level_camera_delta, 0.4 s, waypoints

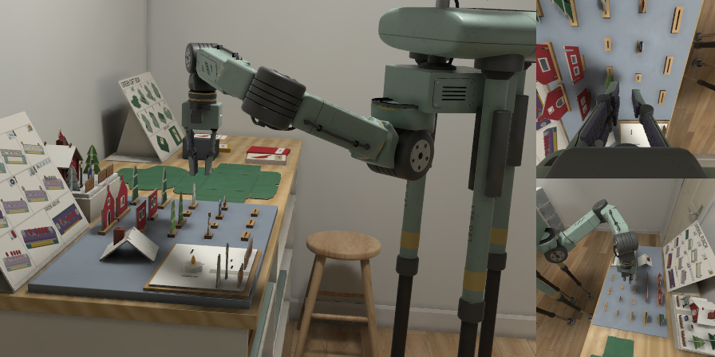R -137 359 1674, 0 100 0, 100 0 -9, 20. Base. Camera 516, 1 22 98, 100 -5 0

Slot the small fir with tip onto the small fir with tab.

R476534640501500500500 B500500500
